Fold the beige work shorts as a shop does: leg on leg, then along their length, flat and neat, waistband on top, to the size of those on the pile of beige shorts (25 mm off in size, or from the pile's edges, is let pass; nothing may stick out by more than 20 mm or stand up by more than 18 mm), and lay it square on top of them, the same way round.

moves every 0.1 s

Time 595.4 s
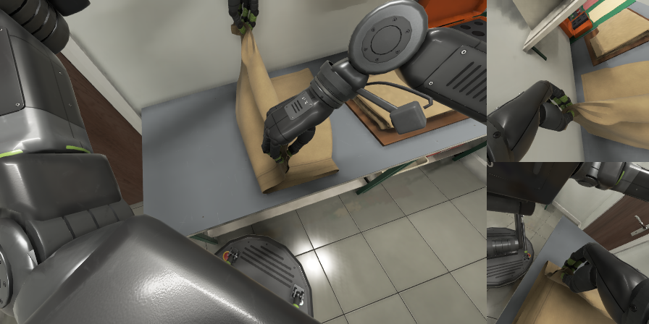C560 R516578294500600500403500475000t516541622i521557626m504556625r487551622l472552609e600545261 L496558385500600500418500443002t516458622i521441625m504441624r487445622l473444609e419516318 E529552

R497499497 L497498498 B502498500
R496499497 L497498498 B503497500
R495499497 L495498497 B504496500
R494499497 L494498497 B505495500
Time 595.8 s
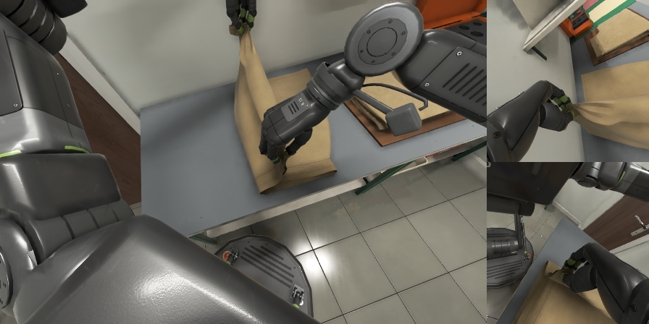C560 R514578294500600500403500475000t516541622i521557626m504556625r487551622l472552609e600545261 L494558384500600500418500443002t516458622i521441625m504441624r487445622l473444609e418516318 E529552

R493499497 L493498497 B505494500
R492499496 L491499496 B506494500
R490498495 L490498495 B507493500
R489499496 L490498496 B507492500
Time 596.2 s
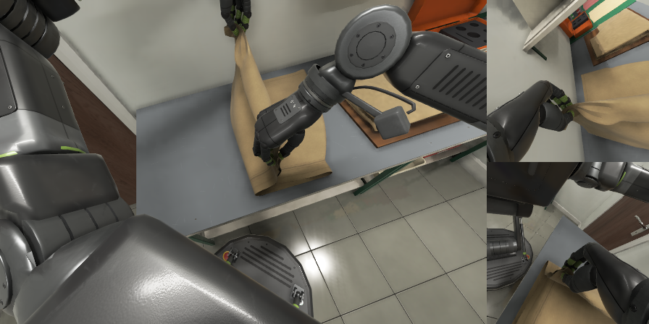C560 R511578293501600500403501475000t516541622i521557626m504556625r487551622l472552609e598545263 L491558383500600500418500443002t516458622i521441625m504441624r487445622l473444609e414517317 E529552

R489499496 L489498496 B508492500
R488499495 L488498495500500501500 B508491500
R487499495 L487499495 B509491499
R486499494 L486498494 B509490499
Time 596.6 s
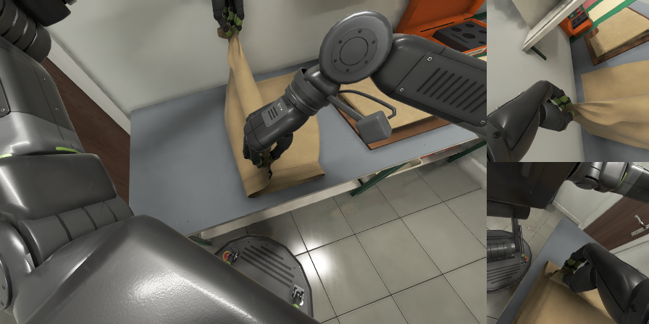C560 R506578291501600500403501475000t516541622i521557626m504556625r487551622l472552609e595545265 L486558382499600500418499443002t516458622i521441625m504441624r487445622l473444609e411518315 E529552

R485498495 L485498495 B510489500
R484499494 L484498494 B510489500
R484499494e490495506 L484498494 B511489500
R484499494 L484499494 B511489500
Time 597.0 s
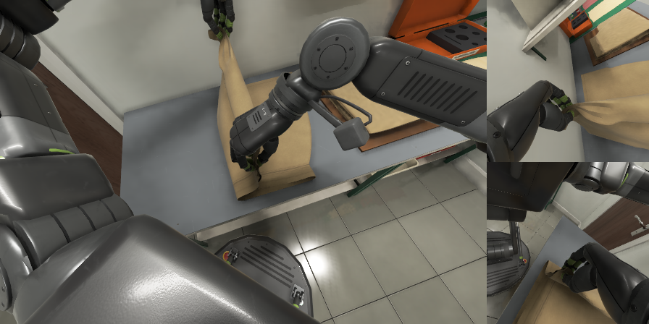C560 R499578290501600500403501475000t516541622i521557626m504556625r487551622l472552609e591543267 L479558380499600500418500443002t516458622i521441625m504441624r487445622l473444609e405519312 E529552

R483498494 L483498494 B512488500
R484499494 L484498494 B511488500
R484499494 L483498494 B511488500
R482499493 L482498493 B512488500
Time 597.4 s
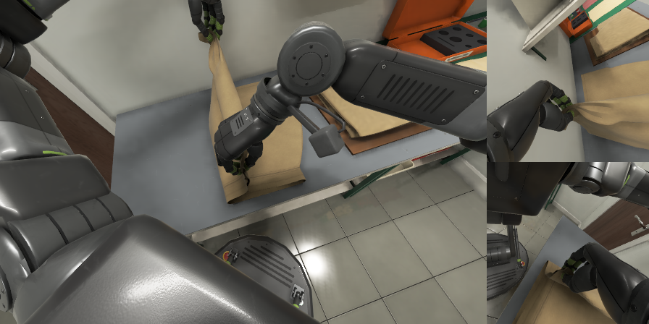C560 R493578288501600500403501475000t516541622i521557626m504556625r487551622l472552609e586542270 L472558378499600500418500443002t516458622i521441625m504441624r487445622l473444609e400522309 E529552

R483499494 L483498494 B512488500
R483499494 L483499495 B512487499
R484499494 L484499494 B511488499
R483499493 L483498493 B511488500
